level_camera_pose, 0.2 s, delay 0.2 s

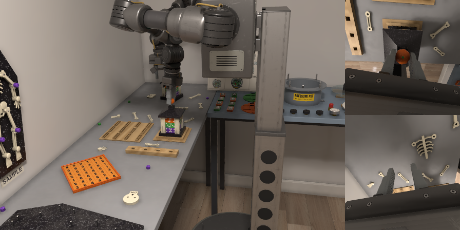R -83 467 1749, 0 100 -1, 97 0 -26, 36. L -30 485 1405, -9 100 4, 42 0 91, 29. Base. Camera 655, -2 37 93, 100 5 0
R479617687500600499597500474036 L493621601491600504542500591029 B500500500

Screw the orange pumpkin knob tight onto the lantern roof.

L493624601491600504542500591000
